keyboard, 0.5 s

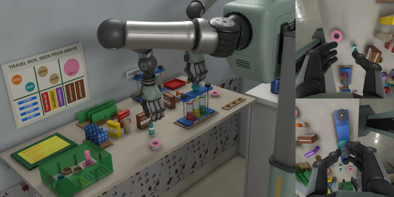R 176 652 1569, 4 100 -5, 67 -7 -74, 16, tips 0 -16 145, 23 11 145, 0 17 147, -23 11 146. L -31 726 1377, 0 100 0, -60 0 80, 39, tips 0 28 145, 23 -27 146, 0 -28 146, -23 -27 147. Base. Camera 1759, -3 42 91, 100 6 0

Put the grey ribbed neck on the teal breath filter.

R> f3 x15 thumb 0 -2 1 index 0 1 0 middle 0 2 0 L> x1
